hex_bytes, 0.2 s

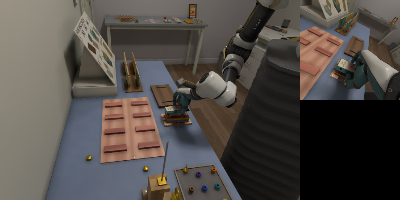R 138 489 640, -26 96 -5, -19 0 98, 26, tips 16 19 106, 16 76 108, 6 44 71, -10 40 63, -22 40 57. Base. Camera 1310, 3 57 82, 100 -5 0

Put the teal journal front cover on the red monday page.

7BC80E7FE800800800C1A800800800800800800800800800800800800800800800800800800
